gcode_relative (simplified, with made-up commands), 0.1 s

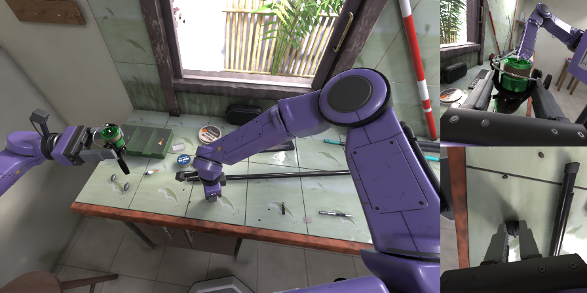R 431 -28 23, 0 0 -100, 100 6 0, 21. L 491 209 275, -7 -100 0, -100 7 1, 62. Base. Head -9 50. Camera 126 -11 657, 63 -10 -77, -15 -99 0

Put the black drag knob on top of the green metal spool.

T1 G91 G1 X0.0 Y0.0 Z0.0 A-0.2 B0.0 C0.0 S17.7
T2 G91 G1 X0.0 Y0.0 Z0.0 A0.0 B0.0 C0.0 S51.9
